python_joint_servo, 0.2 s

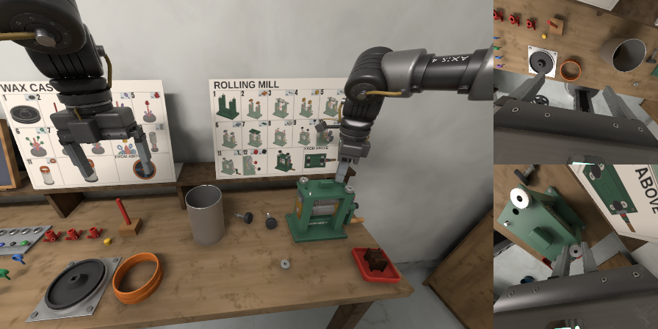R joints 133 30 -131 87 -76 37 79, 561 -327 187, 0 0 -100, 87 -50 0, 21. L joints 148 22 -126 97 -76 51 154, 485 227 293, 0 0 -100, 0 -100 0, 110. Torso joints 599. Base. Camera 139 -8 498, 85 -8 -52, -10 -100 0
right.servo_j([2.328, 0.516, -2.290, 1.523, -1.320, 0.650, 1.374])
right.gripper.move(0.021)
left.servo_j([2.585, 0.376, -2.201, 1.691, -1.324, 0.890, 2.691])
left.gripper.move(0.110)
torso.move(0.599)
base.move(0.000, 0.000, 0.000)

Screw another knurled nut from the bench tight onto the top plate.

right.servo_j([2.317, 0.524, -2.271, 1.523, -1.337, 0.637, 1.956])
right.gripper.move(0.012)
left.servo_j([2.586, 0.375, -2.201, 1.690, -1.324, 0.891, 2.691])
